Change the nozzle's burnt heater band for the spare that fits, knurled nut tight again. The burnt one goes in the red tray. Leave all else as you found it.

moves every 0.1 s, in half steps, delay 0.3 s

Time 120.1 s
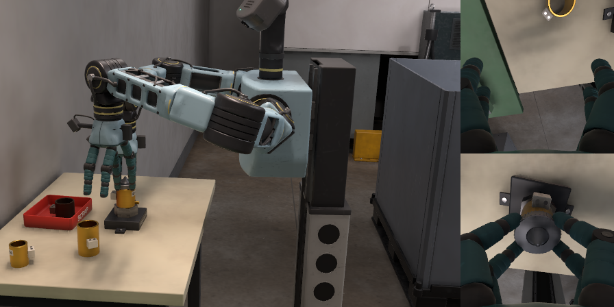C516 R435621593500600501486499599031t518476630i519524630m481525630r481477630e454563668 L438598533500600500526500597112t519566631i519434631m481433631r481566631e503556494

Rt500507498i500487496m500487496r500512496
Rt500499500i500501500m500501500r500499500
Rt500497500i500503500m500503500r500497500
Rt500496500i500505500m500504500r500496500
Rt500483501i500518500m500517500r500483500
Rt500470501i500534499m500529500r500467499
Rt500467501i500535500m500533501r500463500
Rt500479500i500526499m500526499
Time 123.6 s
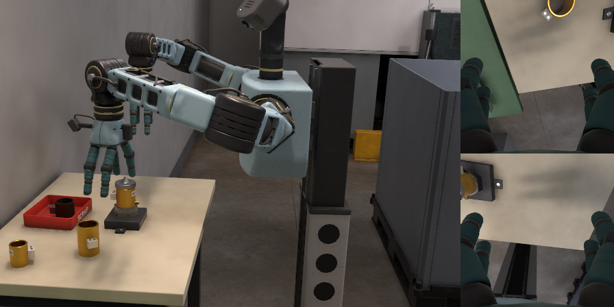C516 R439593636500600500492500600112t518434631i519566631m481566631r481434631e463553707 L438598533500600500526500597112t519566631i519434631m481433631r481566631e503557494

hold
hold
hold
hold
hold
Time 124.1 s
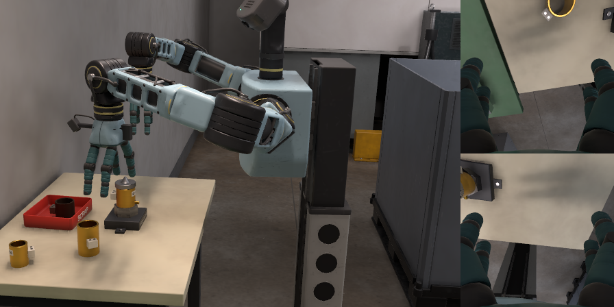C516 R439593636500600500492500600112t518434631i519566631m481566631r481434631e463553707 L438598533500600500526500597112t519566631i519434631m481433631r481566631e503557494

hold
hold
hold
hold
hold
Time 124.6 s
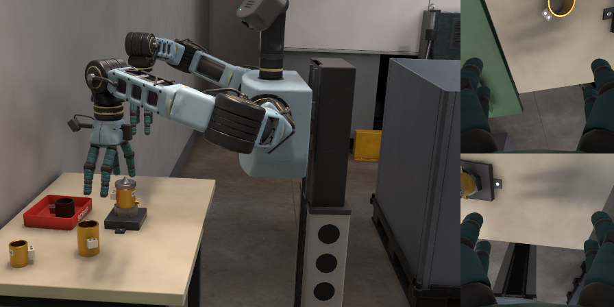C516 R439593636500600500492500600112t518434631i519566631m481566631r481434631e463553707 L438598533500600500526500597112t519566631i519434631m481433631r481566631e503557494

done
